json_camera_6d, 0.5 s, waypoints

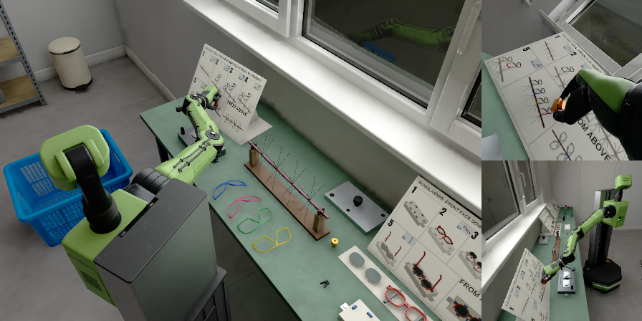R -109 -252 1763, 39 31 87, 18 -95 26, 16, tips 15 26 124, 16 67 125, 7 45 63, -10 43 56. Base. Camera 1151, -3 -72 -69
{"arm": {"position": [-0.109, -0.252, 1.763], "rotation": [-0.901, -0.059, 0.430, 0.184, -0.949, 0.255], "gripper": 0.016, "thumb": [0.015, 0.026, 0.124], "index": [0.016, 0.067, 0.125], "middle": [0.007, 0.045, 0.063], "ring": [-0.010, 0.043, 0.056]}, "base": [0.000, 0.000, 0.000]}

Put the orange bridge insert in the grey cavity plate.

{"arm": {"position": [-0.133, -0.174, 1.715], "rotation": [-0.676, -0.266, 0.687, 0.641, -0.672, 0.371], "gripper": 0.001, "thumb": [0.016, 0.039, 0.121], "index": [0.017, 0.054, 0.122], "middle": [0.007, 0.045, 0.063], "ring": [-0.010, 0.042, 0.056]}, "base": [0.000, 0.000, 0.000]}
